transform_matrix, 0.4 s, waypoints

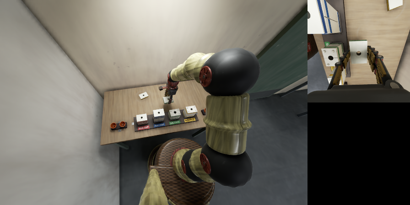R 509 91 970, 1 1 -100, 97 25 1, 57. Camera 44 196 1723, 49 2 -87, 5 -100 0
matrix: -0.246 0.969 0.011 0.509 0.969 0.246 0.011 0.091 0.008 0.013 -1.000 0.970; gripper: 0.057

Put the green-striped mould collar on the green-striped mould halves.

matrix: -0.268 0.963 0.004 0.423 0.963 0.269 -0.006 0.047 -0.007 0.002 -1.000 0.998; gripper: 0.048
